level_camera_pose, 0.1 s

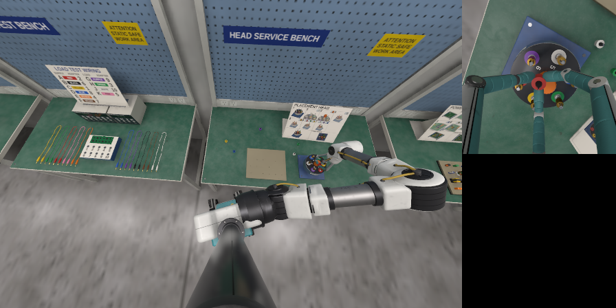R 600 1011 314, 0 100 3, 12 -3 99, 13, tips 0 -13 199, 11 6 199, -11 6 199. Base. Camera 1180, -1 93 36, 100 1 0
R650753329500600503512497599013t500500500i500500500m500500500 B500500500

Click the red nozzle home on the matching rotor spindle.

R660755324500600503511497599000t500506498i494495498m506496498
